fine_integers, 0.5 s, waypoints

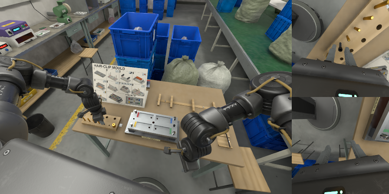R 301 -100 138, 0 0 -100, 91 41 0, 64. L 411 405 77, 0 0 -100, 83 55 0, 28. Base. Camera 125 23 755, 63 19 -75, 29 -96 0
30142,-9981,13829,17010,26383,-10,6425,41061,40487,7720,14866,27666,-12,2781,0,0,0

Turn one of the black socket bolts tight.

30077,-9974,13912,16862,26514,-92,6425,41049,40488,7733,14915,27599,-16,0,6,0,9
